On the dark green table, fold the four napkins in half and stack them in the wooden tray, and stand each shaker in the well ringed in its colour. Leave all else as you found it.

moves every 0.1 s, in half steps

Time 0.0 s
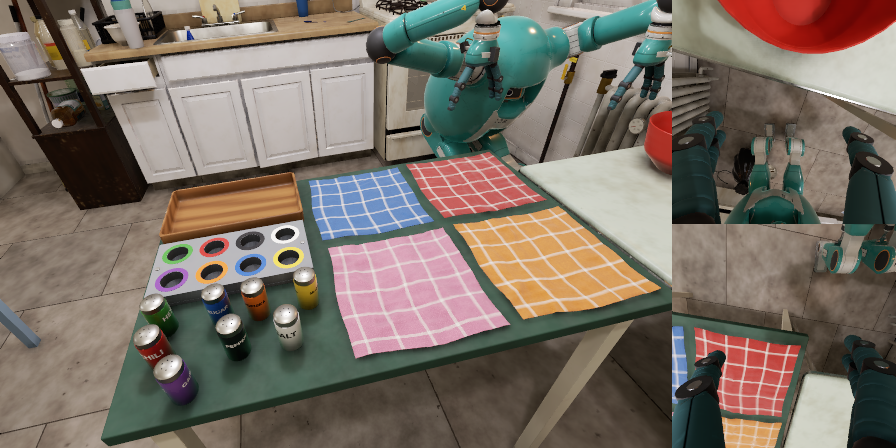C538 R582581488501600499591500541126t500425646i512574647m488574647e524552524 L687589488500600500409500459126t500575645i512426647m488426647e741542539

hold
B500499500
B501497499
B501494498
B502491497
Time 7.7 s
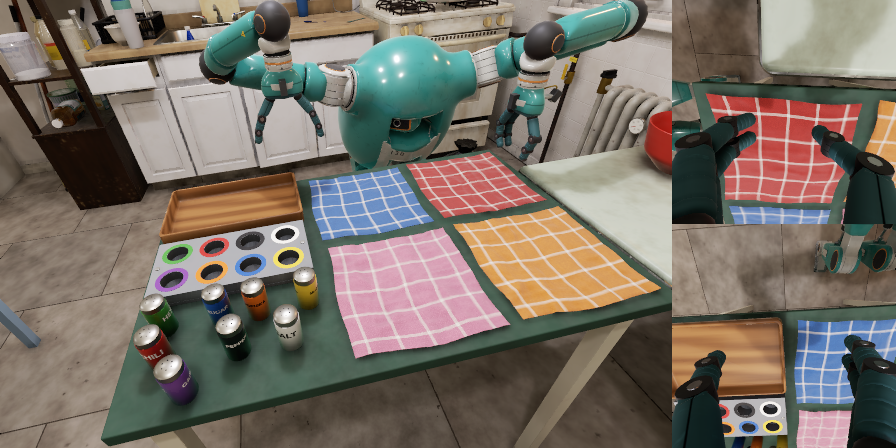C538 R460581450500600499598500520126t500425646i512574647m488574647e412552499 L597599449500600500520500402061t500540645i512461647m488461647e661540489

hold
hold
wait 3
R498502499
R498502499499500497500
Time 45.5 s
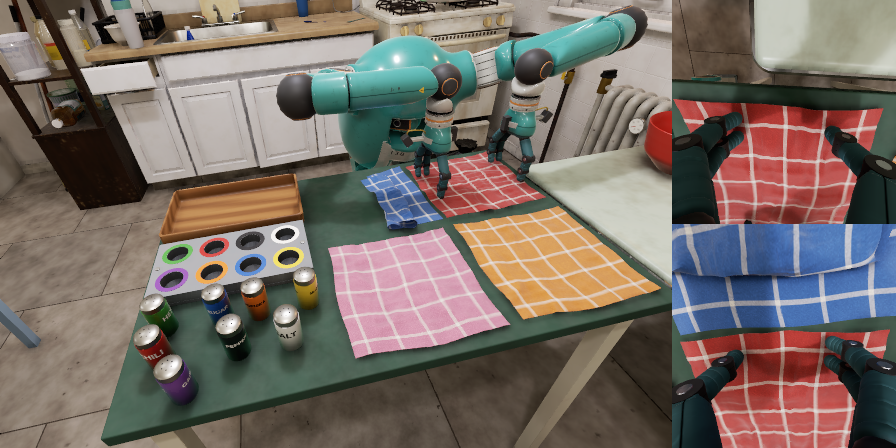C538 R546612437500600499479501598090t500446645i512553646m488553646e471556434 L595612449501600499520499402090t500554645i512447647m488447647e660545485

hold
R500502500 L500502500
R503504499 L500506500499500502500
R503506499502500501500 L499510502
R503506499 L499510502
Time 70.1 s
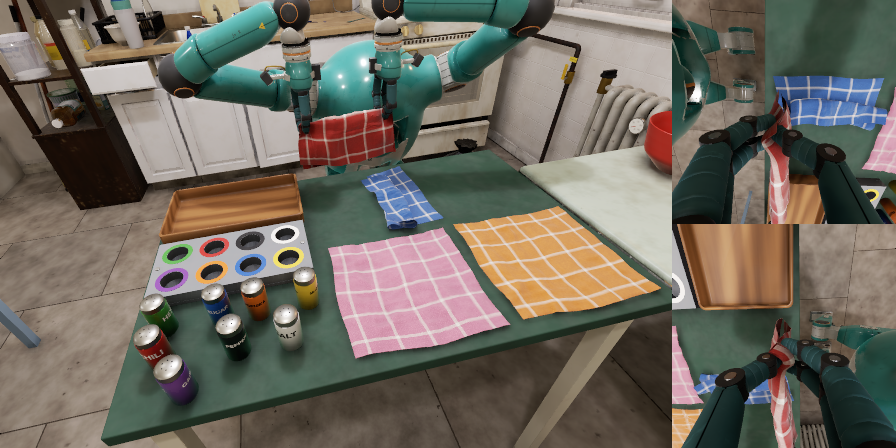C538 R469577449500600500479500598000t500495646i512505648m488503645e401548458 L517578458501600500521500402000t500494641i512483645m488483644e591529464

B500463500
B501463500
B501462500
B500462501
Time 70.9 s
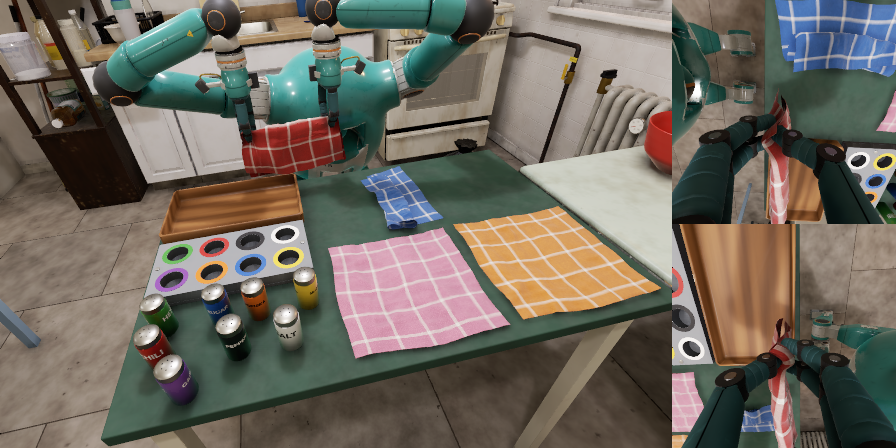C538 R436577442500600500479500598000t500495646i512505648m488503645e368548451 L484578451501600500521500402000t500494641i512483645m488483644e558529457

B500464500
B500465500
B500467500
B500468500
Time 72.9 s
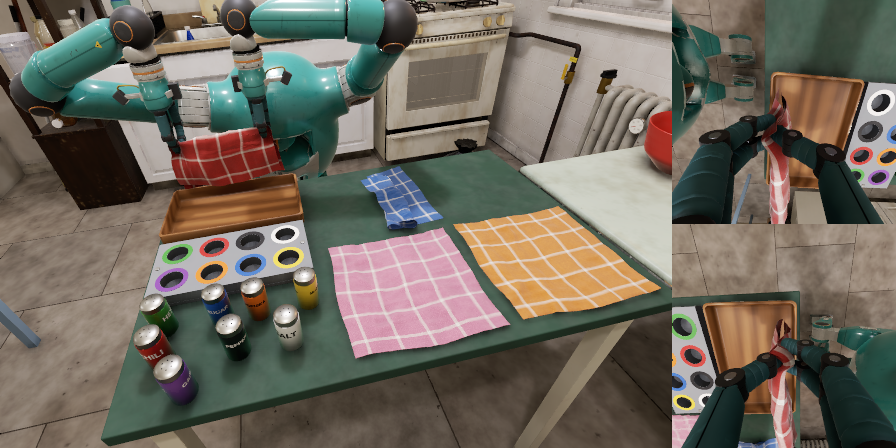C538 R399578434500600500479500598000t500495646i512505648m488503645e330548444 L447579443501600500521500402000t500494641i512483645m488483644e521529449

R502516501 L501514498
R502516501 L501516498
R501516498 L501518498
R501518498 L501518498
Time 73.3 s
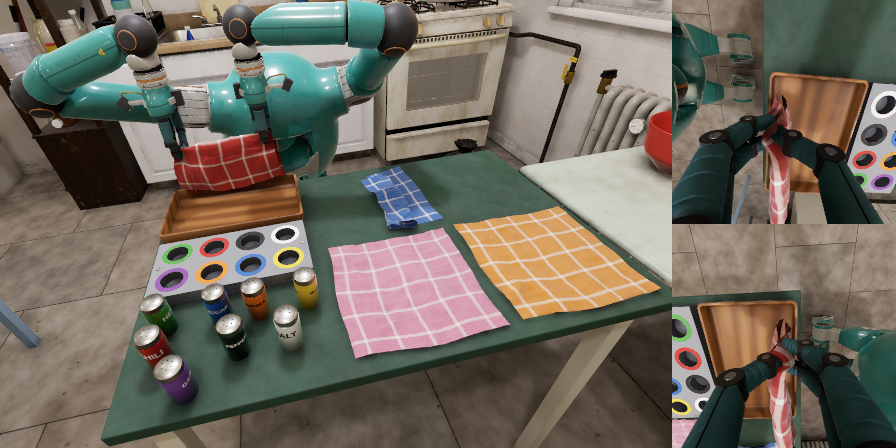C538 R399581434500600500479500598000t500495646i512505648m488503645e329549444 L447582443501600500521500402000t500494641i512483645m488483644e521531448

R501520498 L501518496
R501520498 L502520494
R503522497 L502520494
R504522495 L504522495
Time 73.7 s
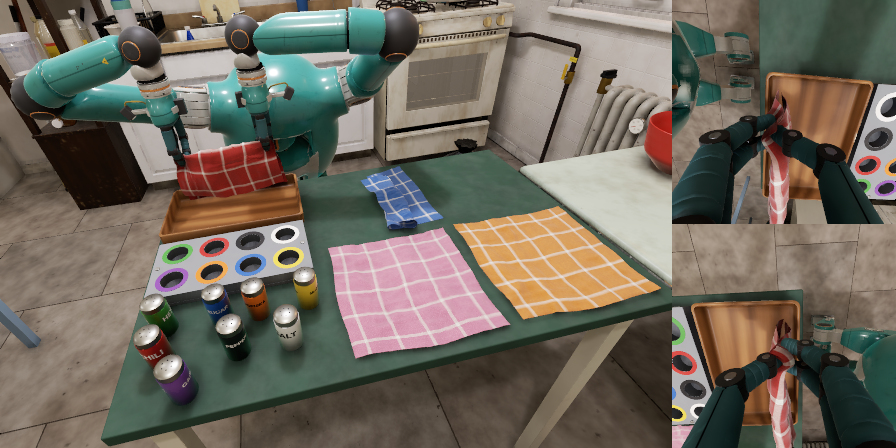C538 R399586433500600500479500598000t500495646i512505648m488503645e329550444 L447587442501600500521500402000t500494641i512483645m488483644e522533447

R502522494 L504522493
R503522492504500501500 L503522491504500501500i500521491
R503520491506500502500 L502520486508500503500
R503520484508500501500 L504520482509500503500
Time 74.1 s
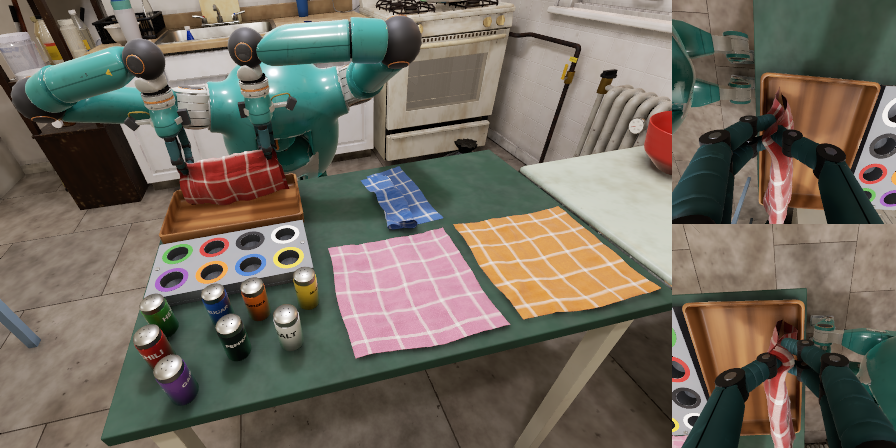C538 R400591432499600502479498598000t500495646i512505648m488503645e329552443 L448592440500600503521503402000t500494641i512483645m488483644e523537445

R504520480512500502500 L504520480509500503500
R505520478512500502500 L505520478512500502500
R506518477509500503500 L506518477512500502500
R504518476509500503500 L506518477509500503500
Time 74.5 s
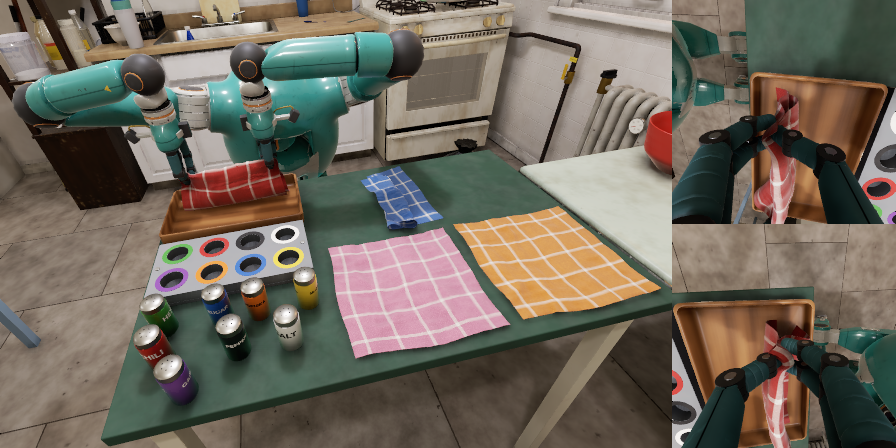C538 R401596427498599511479489597000t500495646i512505648m488503645e331553439 L449596435498599511521512403000t500494641i512483645m488483644e524542442

R504516476510500501500 L506518477509500503500t500480486
R505516478510500501500 L506518477510500501500
R505516478509500503500 L505516478510500501500
R506516477509500503500e514502484 L505516478509500503500m500518493
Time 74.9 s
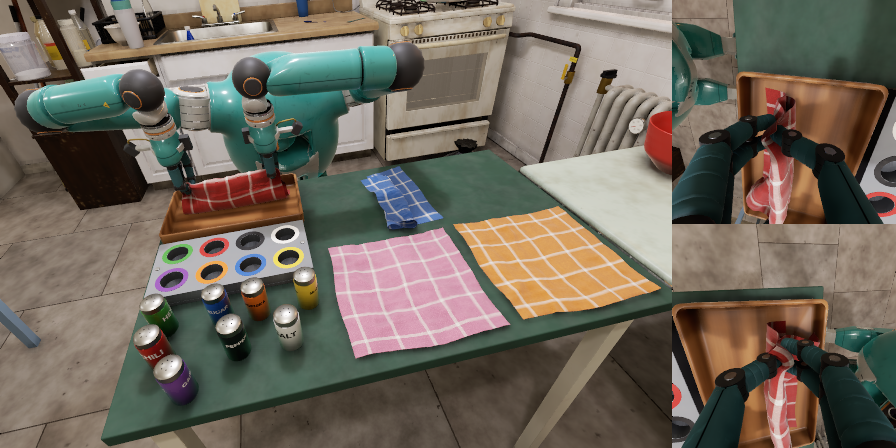C538 R402599422496598519479481596000t500495646i512505648m488502645e335556435 L450600430496598519521519404000t500494641i512483645m488483645e524547440

R505516478510500501500 L505516478509500503500
R505514478508500501500 L505516478508500501500
R502516480508500503500 L504514480508500501500
R504514480508500503500 L504514480508500503500
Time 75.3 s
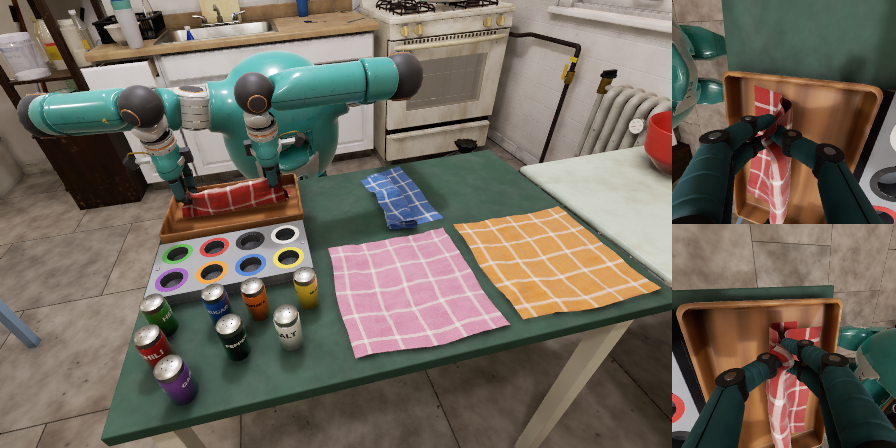C538 R403603417494596526480474594000t500495646i512505647m488502645e338557431 L451603426495596526520526406000t500494641i512483645m488483645e524551439

R504512480506500502500 L506512481506500502500
R504512482506500502500 L506512483506500502500
R503510484 L503512484
R503510484504500501500 L503510484504500501500
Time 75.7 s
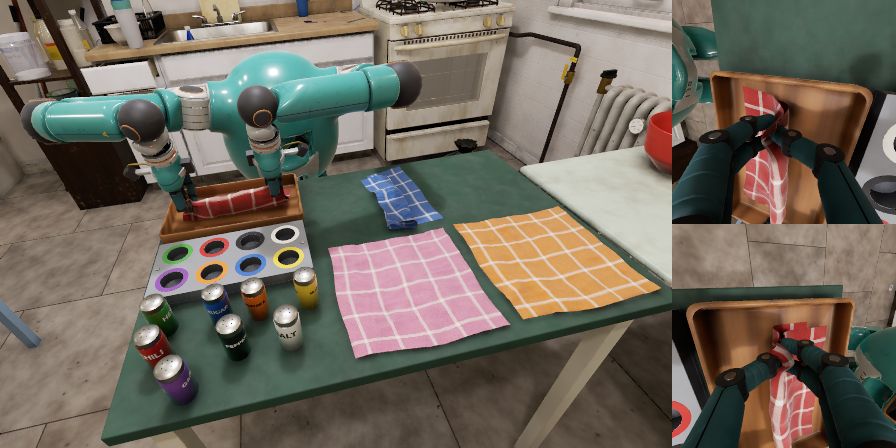C538 R404605414493595530480469593000t500495646i512505647m488502645e341559428 L452606422493595530520531407000t500494641i512483645m488483645e523554438

R503508484 L502508486
R502508486502500501500 L502508486503500499500
R502508488502500501500 L502506488503500499500
R501506490504500501500 L503506491502500501500
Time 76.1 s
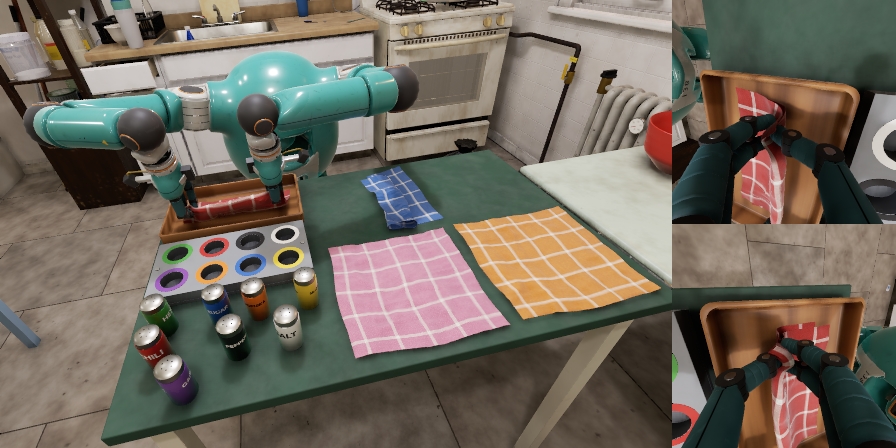C538 R404607411493595532480467592000t500495646i512505647m488502645e343560426 L452607419494595532520533408000t500493641i512483645m488483645e522556437

R503504492 L503506491502500501500
R501502496 L502502494502500501500
hold
hold
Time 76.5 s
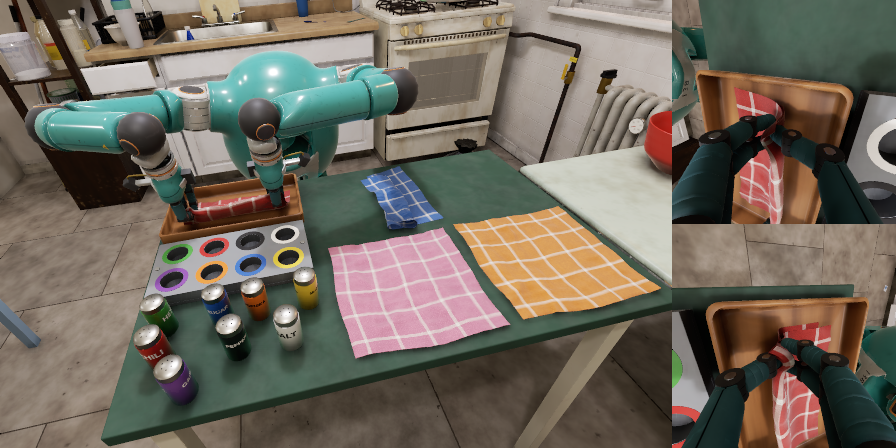C538 R405608409492594533480466592000t500495646i512505647m488502645e343560426 L453608418493594534520534408000t500493641i512483645m488483645e521557436

L500500500
R501500498
R502504494
R503506492 L501500498
R501506492 L501502496
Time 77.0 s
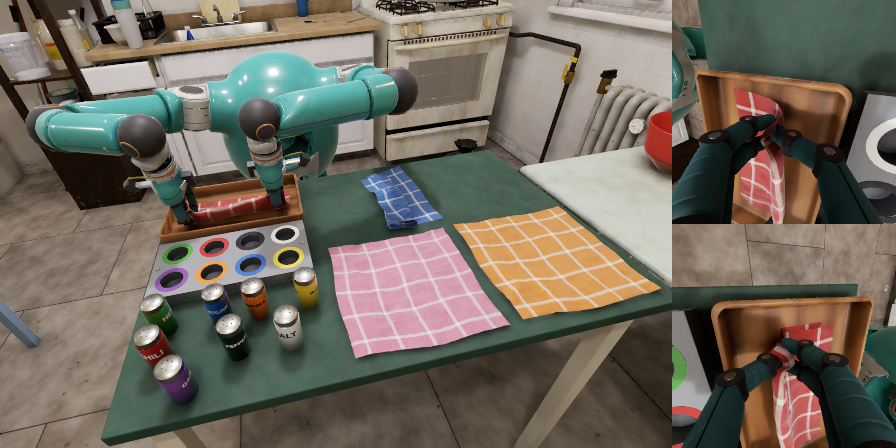C538 R405608408492594533480466592000t500495646i512505647m488502645e344561425 L453608417493594533520534408000t500493641i512483645m488483645e521557436

R501506492i500475485m500479488 L502506494
Rt500520487i500485490m500489493 L501504496t500492493i500515494m500512495
Rt500497496i500505497m500508499 Lt500515502i500501499m500501500
Rt500480499i500519499m500522501 L500498500t500529504i500492501m500492502
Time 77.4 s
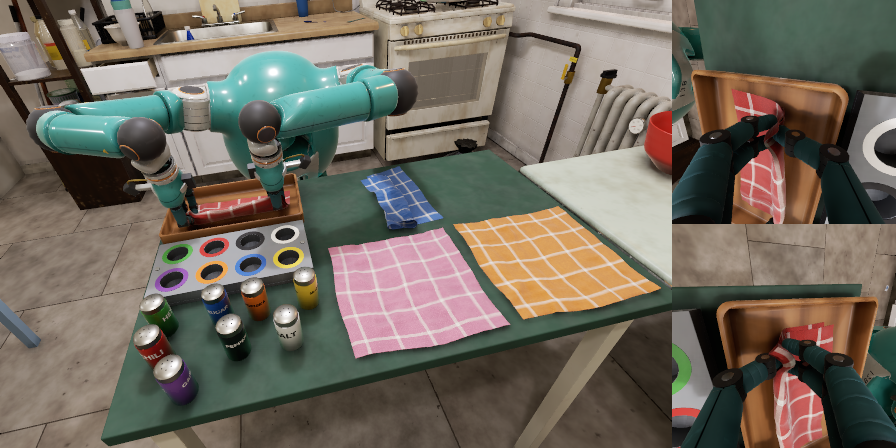C538 R405609407492594533480466592000t500493644i512507645m488506644e345561425 L453609417493594533520534408000t500500641i512485645m488485644e521557436

R500498500t500491502i500504501m500507503 Lt500522505i500500502m500500502
R501496496t500490502i500509501m500509502 L499496496t500520503i500493502m500493502
R503494492501500498500t500489501i500511501m500511501 L501494492t500514501i500492501m500492501
R504492489t500488500i500514500m500513500 L502492488t500510500i500491500m500491500
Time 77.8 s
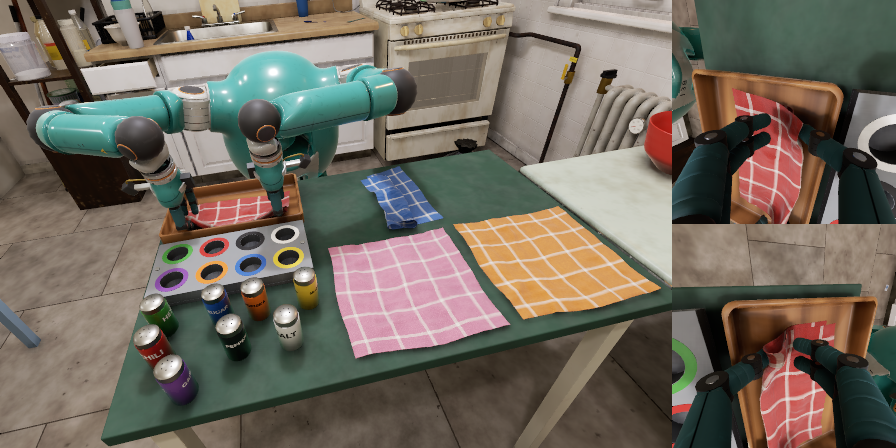C538 R405608406493594533480466592021t500480646i512518647m488518647e345561424 L453608416493594533520534408029t500524646i512478647m488478647e521557436

R502490486i500510500 L504490487
R503488484 L505488485
R503486484t500497500 L503488484t500502500
R503484484497500501500t500497500 L503484484498500499500
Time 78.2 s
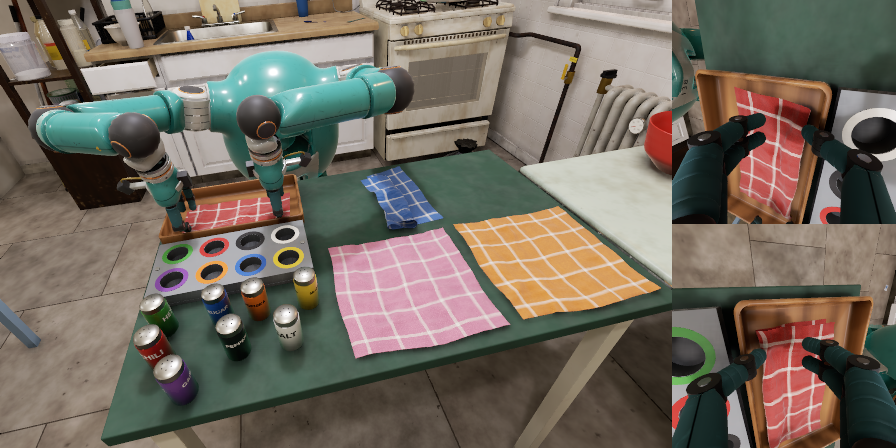C538 R406606403493594533480466592039t500472646i512528647m488528647e347561423 L454606413493594533520534408039t500528645i512472647m488472647e519556436

R505484485496500501500 L504482487494500498500
R504482487492500497500e501482504 L502480486492500499500
R502478488489500496500t500498500e496484507 L502478488490500499500
R501476490486500498500t500501500e496486507 L503478491489500496500
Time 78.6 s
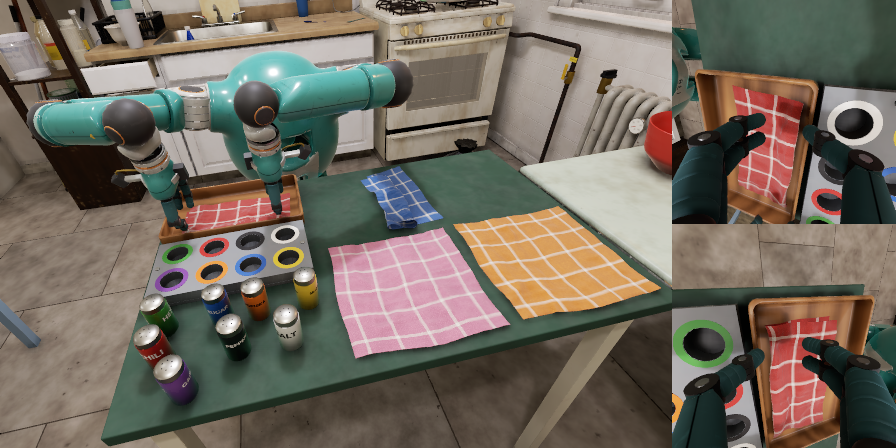C538 R407601400494596527480473594041t500469645i512528647m488528647e348558423 L454600409494596527520528406040t500529645i512472647m488472647e518553437

R501478490488500498500e499490504 L503478491487500496500
R503478492488500498500 L503478492488500498500
R502478494490500499500 L501478492490500499500
R502480494491500497500 L500480494491500497500
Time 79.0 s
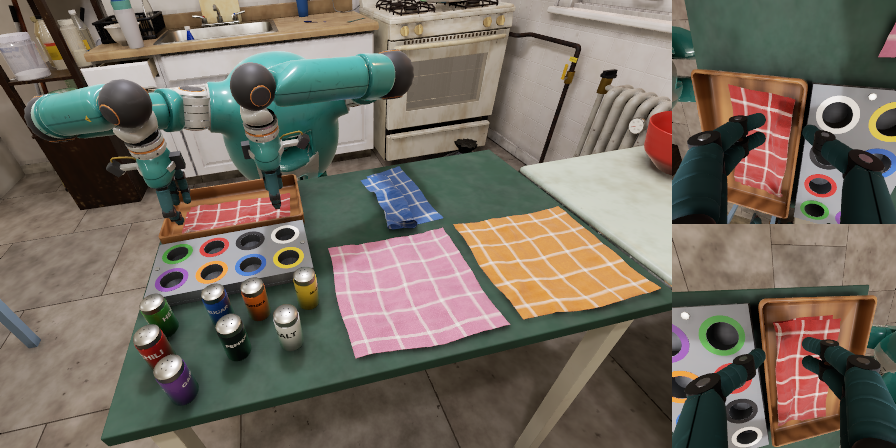C538 R407596398496598518479481596040t500471645i512528647m488528647e347556424 L455596407496598518521519404040t500529645i512472647m488472647e519549438

R502484494492500497500 L499482496492500497500
R501486498494500498500 L501486498494500500500
R501488498494500498500 L503488499494500500500
L500492500496500499500
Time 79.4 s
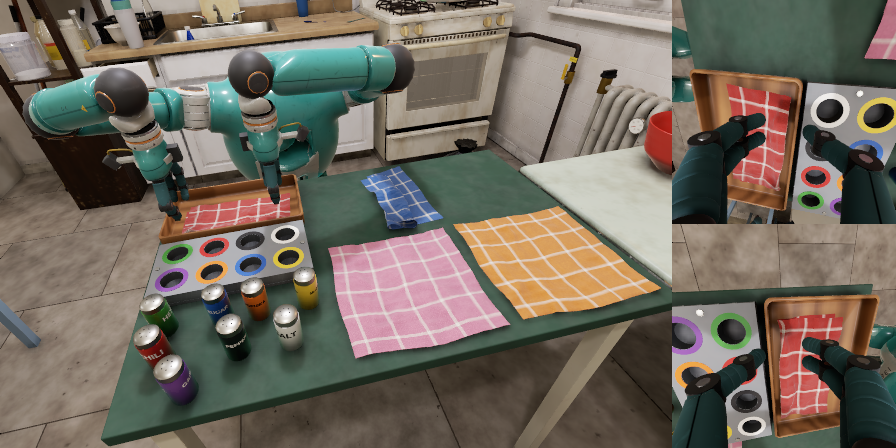C538 R407593397497599514479486597040t500471645i512528647m488528647e346555425 L455593406497599514521514403040t500529645i512472647m488472647e519547439

R500498500
hold
R500500500
R502500501t500496500i500504500m500504500 L502502501t500504500i500495500m500495500
R511500504t500488500i500512500m500512500 L511502504499500502500t500513500i500487500m500487500
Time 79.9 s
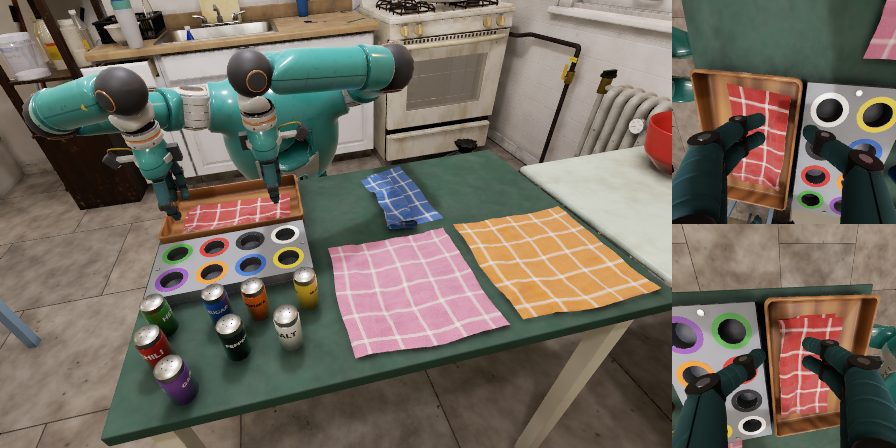C538 R407593397497599514479486597041t500470645i512529647m488529647e346555425 L455593407497599514521514403042t500530645i512471647m488471647e519546439

R525500506497500501500t500480500i500520500m500520500 L521500507497500501500t500520500i500480500m500480500
R537500508t500479500i500521500m500521500 L528498509497500503500t500520500i500480500m500480500
R543500510498500499500 L530500510497500503500e541492516
R545500511498500499500 L534500511496500505500e547494518
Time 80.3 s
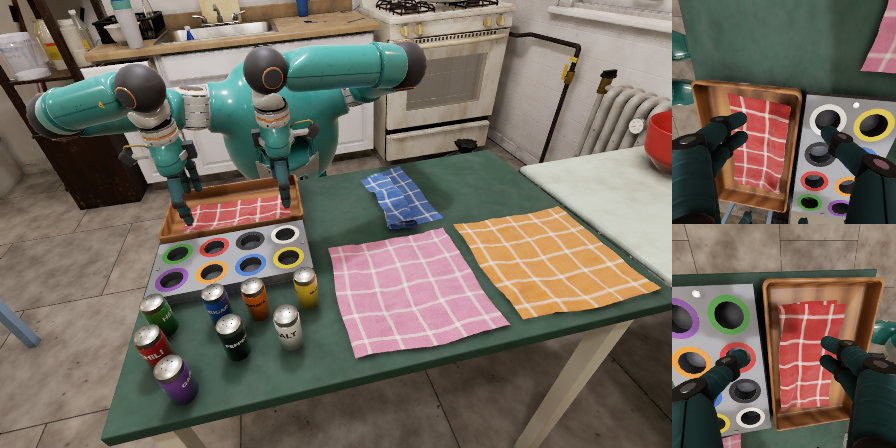C538 R415593399497599512479488597085t500448646i512550647m488550647e351554422 L461593408495599511520512403085t500552645i512450647m488450647e526546441

R549500512496500499500 L537500514494500504500
R554502514496500499500 L541500516494498504500
R558502515496500499500e539488485 L543500516496498505500
R561500514496500499500 L546500515496500505500
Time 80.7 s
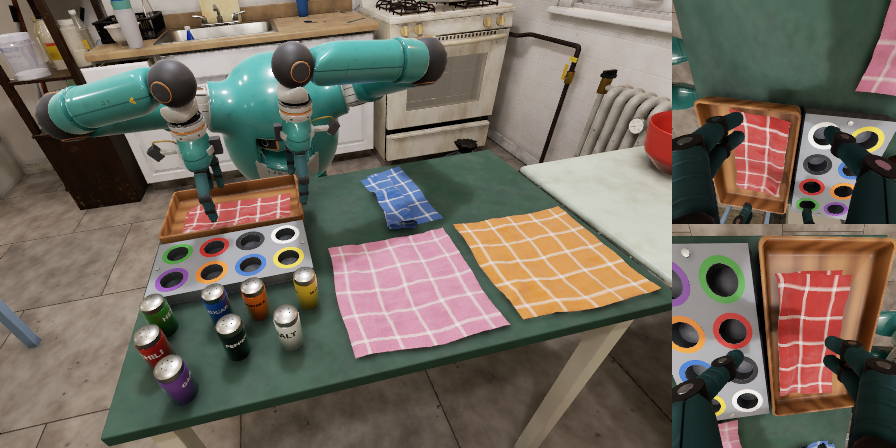C538 R427593402498600509479490597089t500446646i512552647m488552647e359553419 L469593412491599507521509403089t500554645i512448647m488448647e538546446

R565500515496500499500 L549502518494500504500
R568500516496500499500 L551502519494500506500
R570500517494500498500 L551502517494500506500
R570502517494500498500 L553502518494500506500
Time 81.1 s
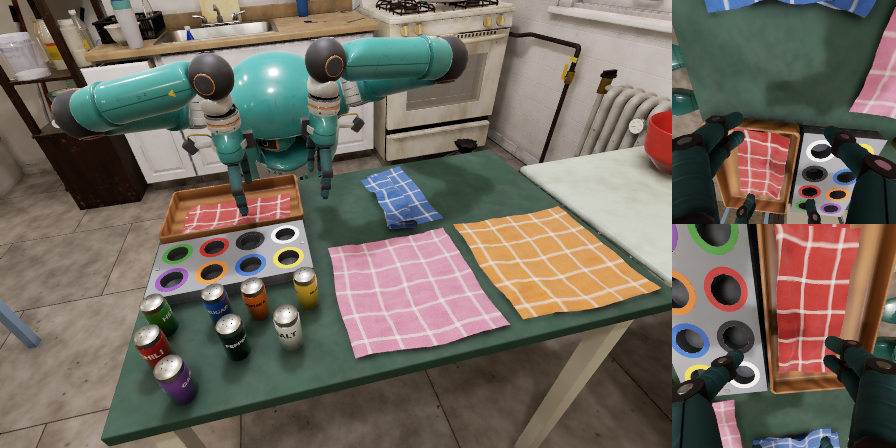C538 R440593405498600507479493598089t500446646i512552647m488552647e371552415 L479593415487599503521506402089t500554645i512448647m488448647e551548453

R572502518496500499500e560492490 L554500520494500506500
R574500518496500499500e563484495 L553502519494498506500
R576502519494500498500 L553502519494498506500
R574502518494500498500 L553502519493500508500
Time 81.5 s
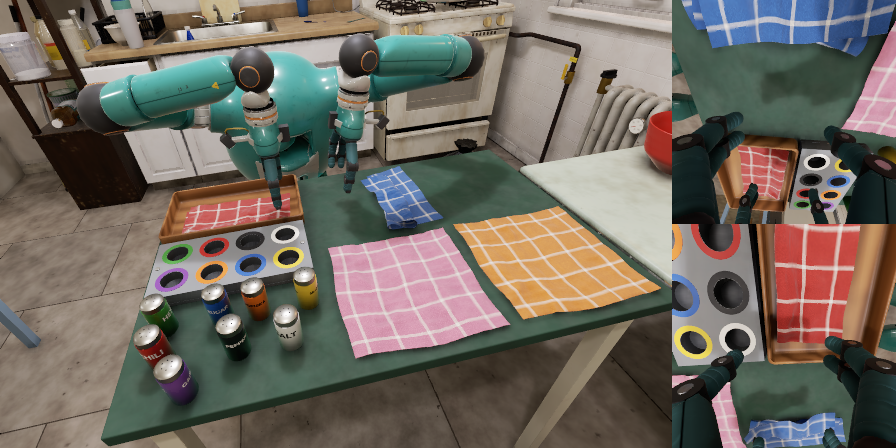C538 R456593409499600503479497598089t500446646i512552647m488552647e385549413 L491593419482598498521502402089t500554645i512448647m488448647e563550464

R574502518494500498500 L553504519497500508500
R572502518 L551506519499500508500
R570504517 L551508519499502508500
R570508517e568496512 L551510519500502506500e532506555
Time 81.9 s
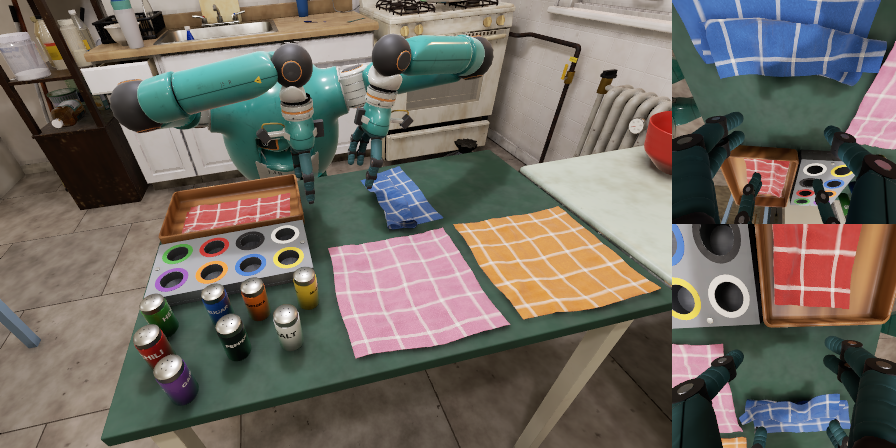C538 R475594413500600500479500598089t500446646i512552647m488552647e401549414 L504595424475597495521501402089t500554645i512448647m488448647e573553476

R568508516 L547512518500500506500
R566508516 L545514517499500508500
R565512515 L545514517499500508500
R563514514 L544516514500500506500
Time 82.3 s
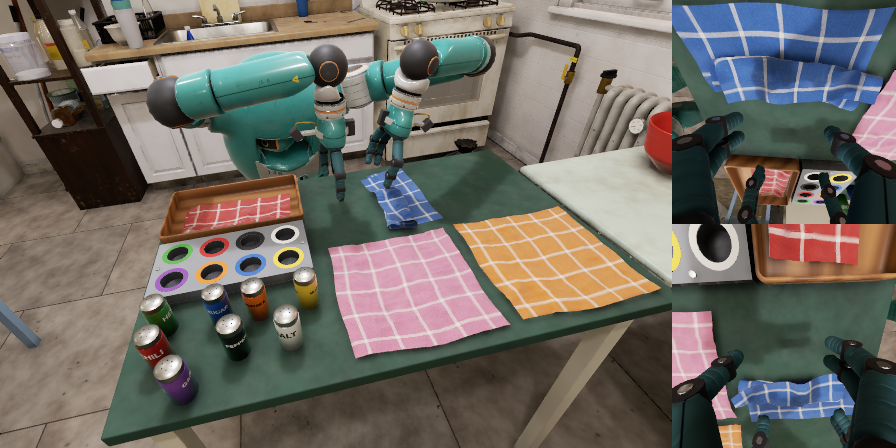C538 R488596416499600500479500598089t500446646i512552647m488552647e416550417 L512597427470595495520501402089t500554645i512448647m488448647e578555488

R559514513 L540516513500500506500
R557514512e553502524 L537518514500500506500
R553514513 L535518514500502506500
R549512512498500499500 L534516513500502506500
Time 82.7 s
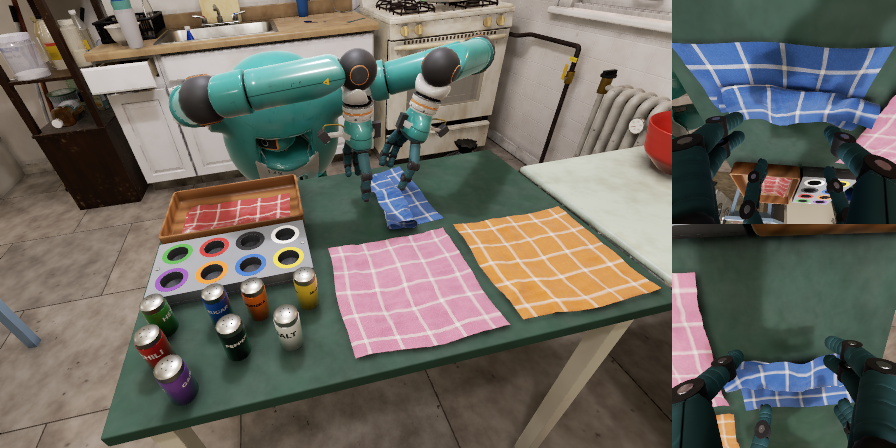C538 R501599419500600500479500598089t500446646i512552647m488552647e428551423 L521601430465593495520502402089t500554645i512448647m488448647e581556497

R545512511 L530516510501500504500
R543512510 L528516509501500504500
R539512509 L524514510501500504500
R535512507 L522514509501500504500
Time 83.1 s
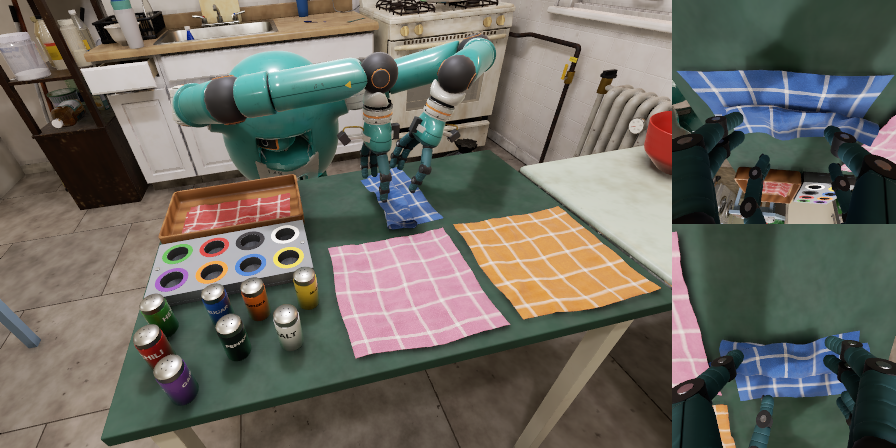C538 R511602422499600500479500598089t500446646i512552647m488552647e438553428 L528604433461592496519504402089t500554645i512448647m488448647e582557504

R529510508 L520512509499500504500
R525508506 L516510508
R522506505 L513508504499500502500
R512504502 L508506503
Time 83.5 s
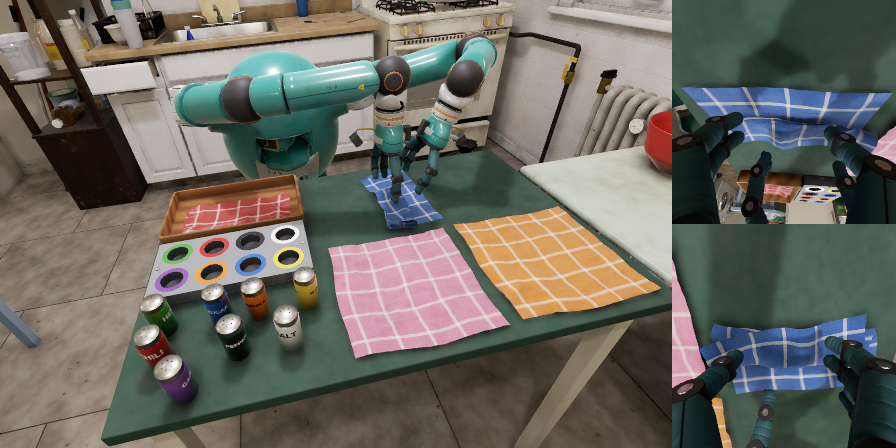C538 R517604423499600500479500598089t500446646i512552647m488552647e444555433 L532607434459591495519504402089t500554645i512448647m488448647e583557508

R504502501
R500500500
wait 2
R500504500 L500502500
R500508500 L500506500
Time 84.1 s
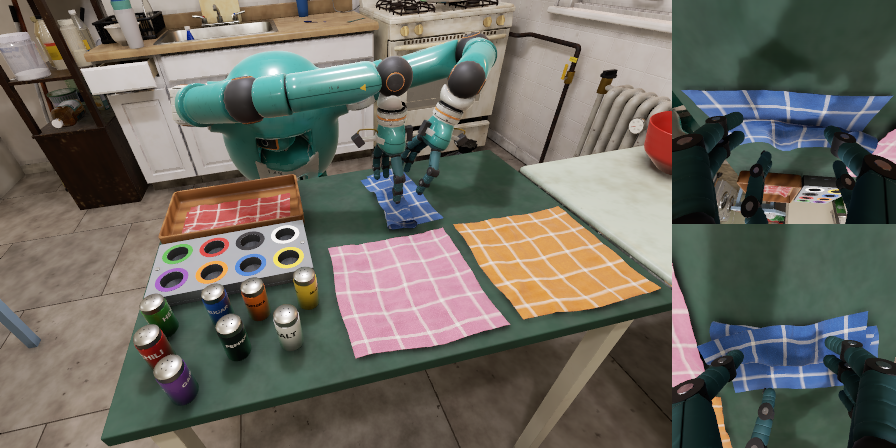C538 R518605424500600499479501598089t500446646i512552647m488552647e444556433 L532607435458591495519504402089t500554645i512448647m488448647e583557508

R500510500 L500510500
R500512500 L500512500
R500516500 L498514499
R500518500 L498514499
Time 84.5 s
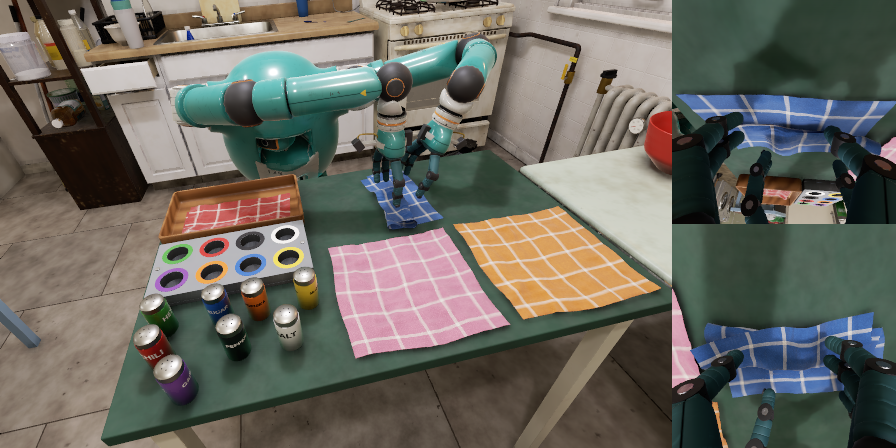C538 R518608424500600499479501598089t500446646i512552647m488552647e444557432 L532610435458591495519504402089t500554645i512448647m488448647e583557508

R500516500 L500514500
R500516500e498500499 L500514500
R500516500 L500514500
R500514500 L500512500
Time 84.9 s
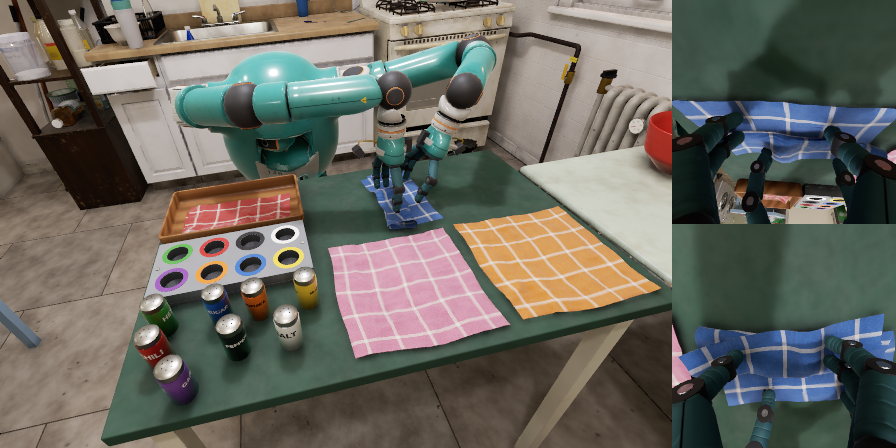C538 R518611424500600499479501598089t500446646i512552647m488552647e444558432 L532613435458591495519504402089t500554645i512448647m488448647e583558508

R500512500 L501510498
R501508498 L500508500
L500506500
R500502500
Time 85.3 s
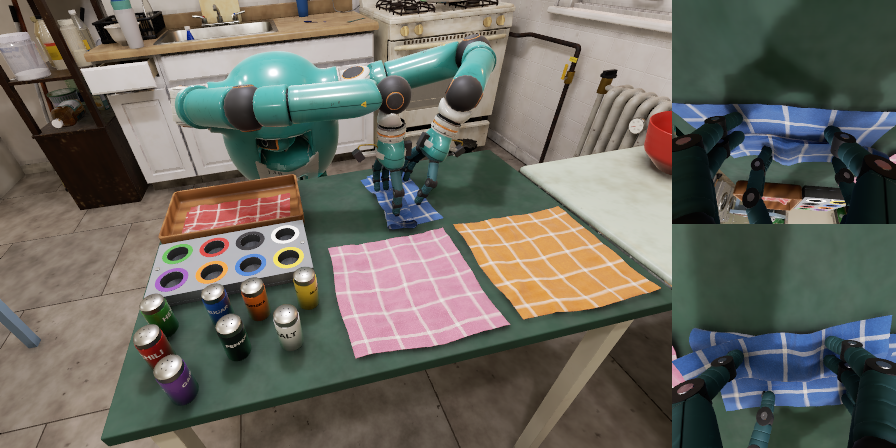C538 R518613423500600499479501598089t500446646i512552647m488552647e444559431 L532614434458591495519504402089t500554645i512447647m488448647e583558507

L500506500500500500500
hold
hold
hold
R500502500
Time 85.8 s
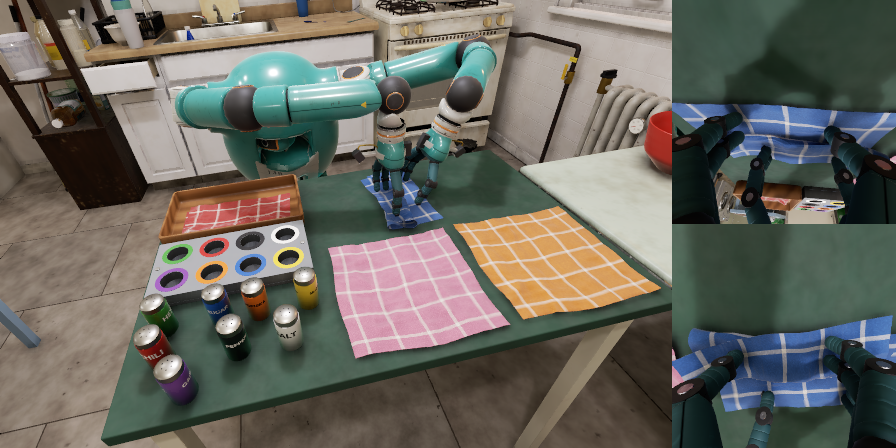C538 R518613424500600499479501598089t500446646i512552647m488552647e444559431 L532614434458591496519505402089t500554645i512447647m488448647e583558507

R500504500
R501506498
R500504500
R497502501
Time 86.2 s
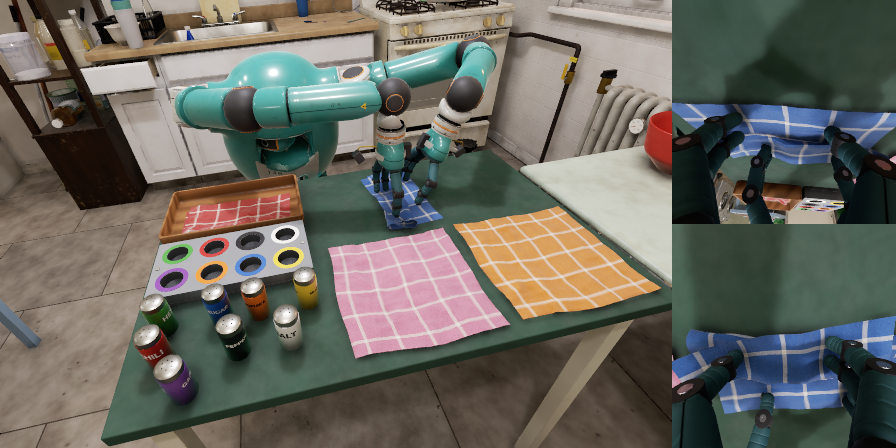C538 R518614424500600499479500598090t500446646i512553647m488553647e444560431 L532614434458591496519505402089t500554645i512447647m488448647e583558507

R494502500
R490502499
R487504500
R485504499
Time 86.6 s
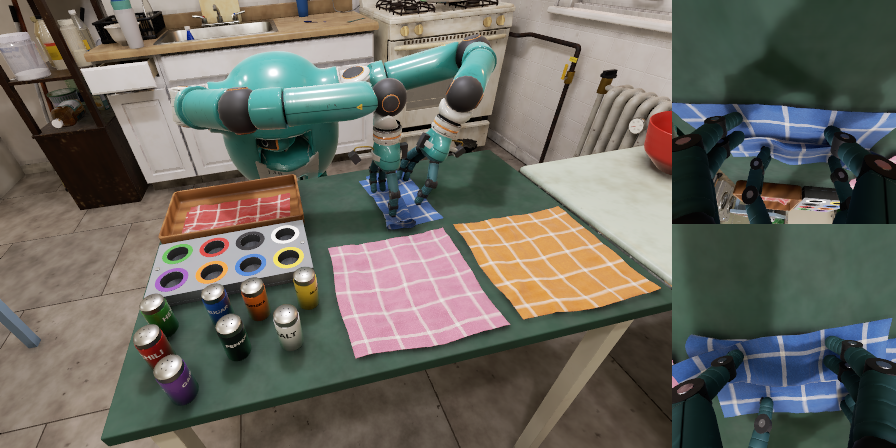C538 R516614424500600500479500598090t500446646i512553647m488553647e441560429 L532614434458591496519505402089t500554645i512447647m488448647e583558507

R484504499m500501500
R483504501
R480504502
R478504501
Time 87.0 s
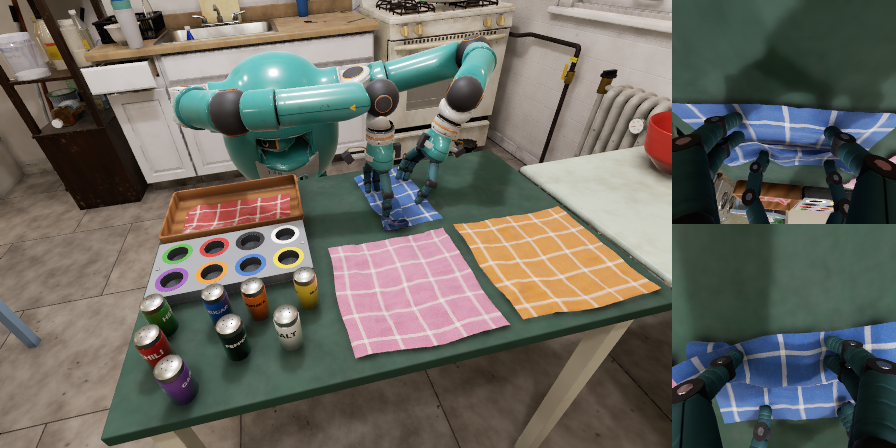C538 R512614424500600500479500598090t500446646i512553647m488553647e438559426 L532614434458591496519505402089t500554645i512447647m488448647e583558507

R479504499
R479504499
R477504499m500501500
R479504499
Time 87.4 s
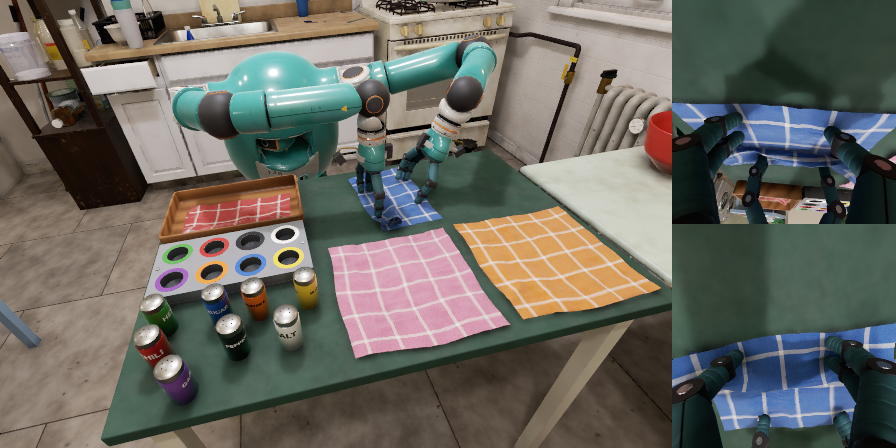C538 R508614424500600500479500598090t500446646i512553647m488553647e433559423 L532614434458591496519505402089t500554645i512447647m488448647e583558507

R481504500
R481504500
R481504500i500501500
R483504501
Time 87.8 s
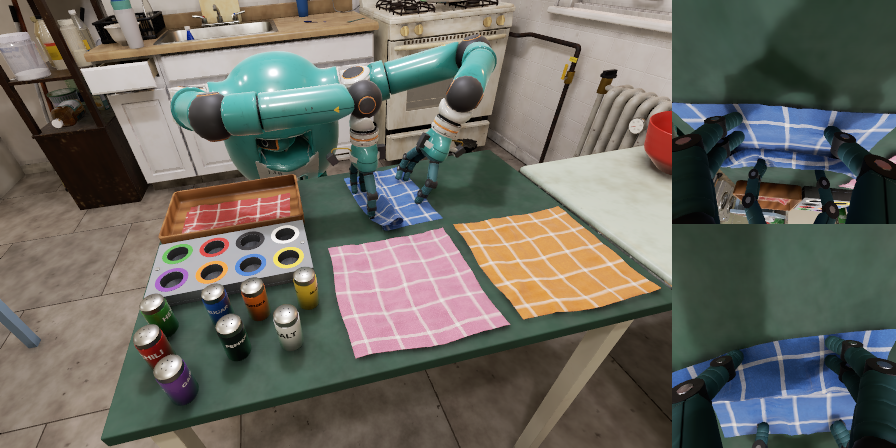C538 R504614424500600500479500598090t500446646i512553647m488554647e429559421 L532614434458591496519505402089t500554645i512447647m488448647e583558507

R485504499m500499500e487492494
R487504500
R491504501i500501500
R494504500 Li500499500
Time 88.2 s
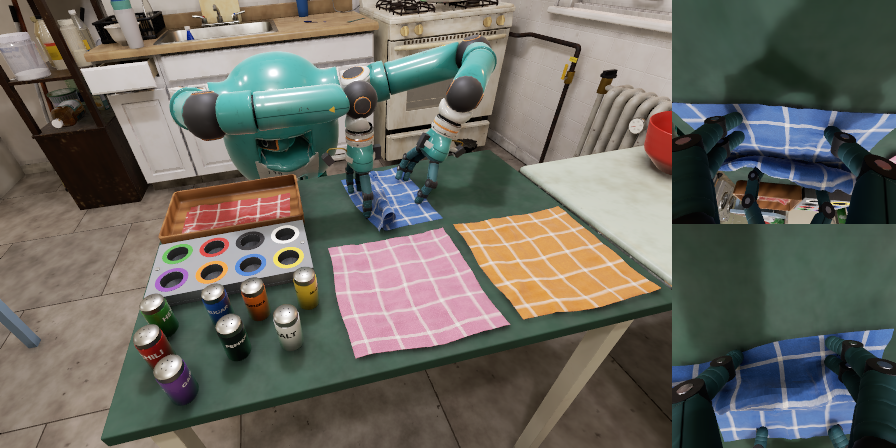C538 R502614424500600500480500598090t500446646i512553647m488553647e427558420 L532614434458591496519505402089t500554645i512447647m488448647e583559507

hold
hold
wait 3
Li500500501
R498506499500498500500
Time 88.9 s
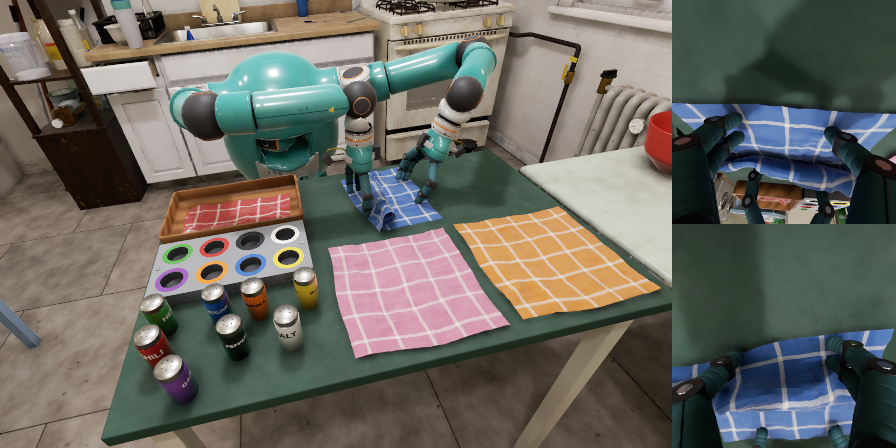C538 R502614424500600500479500598090t500446646i512553646m488553647e427558420 L532614434458591496519505402089t500554645i512447646m488448647e583559507

R496506499
R494506500
R492506499
R488506498
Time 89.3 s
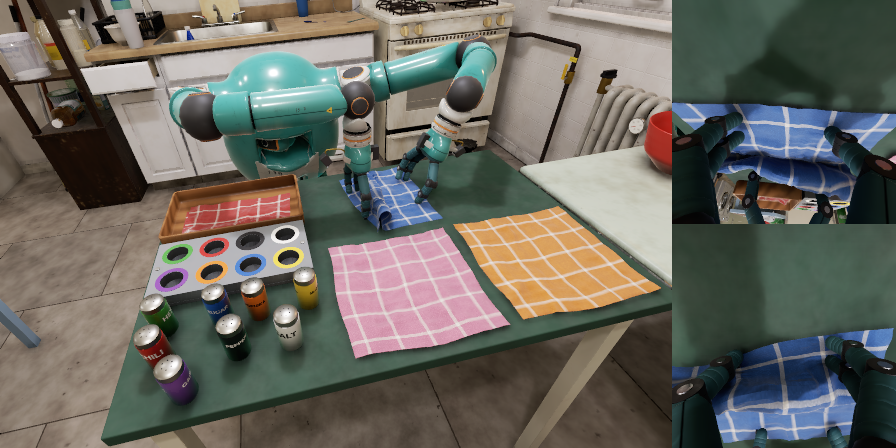C538 R501614424500600500479500598090t500446646i512553646m488553647e426558419 L532614434458591496519505402089t500554645i512447647m488448647e583559507

R485506499
R485506499
R485506499
R484506499
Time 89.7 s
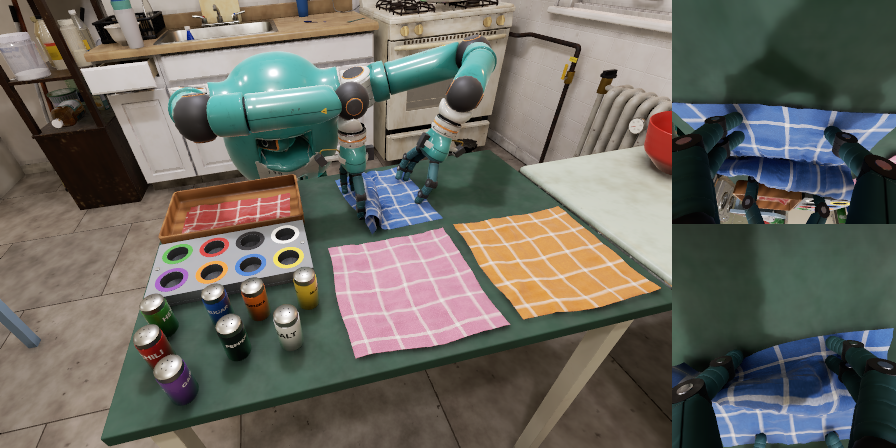C538 R498614424500600500479500598090t500446646i512553646m488553646e423558418 L532614434458591496519505402089t500554645i512447647m488448647e583559507

R484504499
R481504500
R481504500 Li500499500
R481504500
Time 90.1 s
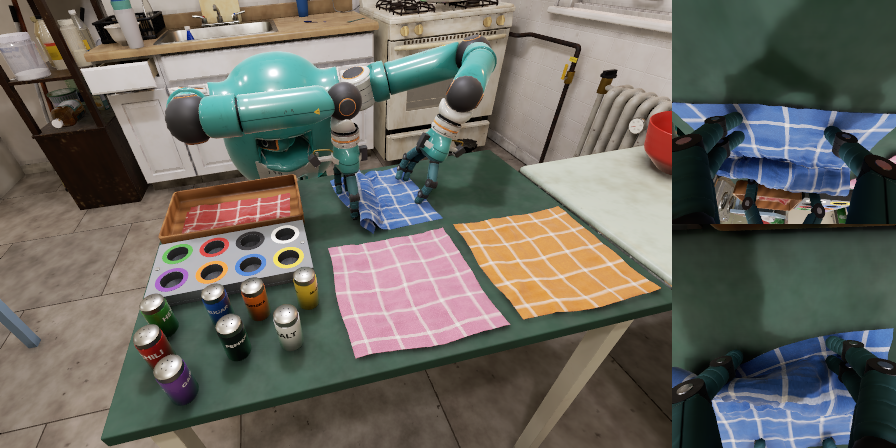C538 R494614424500600500479500598090t500446646i512553646m488553647e420558416 L532614434458591496519505402089t500554645i512447647m488448647e583559507

R482504498
R480504498i500501501
R479504499
R481504500
